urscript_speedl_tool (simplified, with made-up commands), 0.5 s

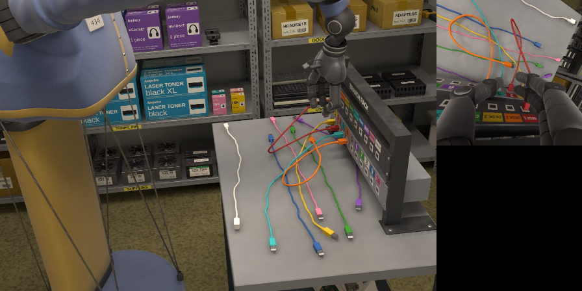R 252 635 1323, -9 97 22, -30 -23 93, 22, tips 0 -23 176, 15 21 178, -15 22 178. Base. Camera 802, -3 49 87, 100 7 0

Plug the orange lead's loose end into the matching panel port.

speedl(in_tool([0.066, -0.063, 0.017, 0.52, 0.16, -0.93]), a=5)
rq_move(218)
set_thumb([0.000, 0.000, 0.000])
set_index([0.000, 0.000, 0.000])
set_middle([0.000, 0.000, 0.000])
set_base([0.000, 0.000, 0.000])
